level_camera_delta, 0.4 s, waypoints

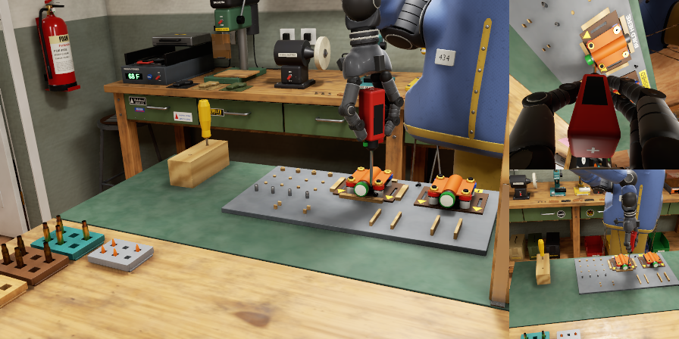R 232 336 1155, 7 99 -14, 87 1 49, 36, tips 0 -29 177, 15 29 178, -15 29 178. Camera 515, -2 34 94, 100 6 0

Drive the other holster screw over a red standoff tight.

R501521500500500500485t500522493i500485496m500483495
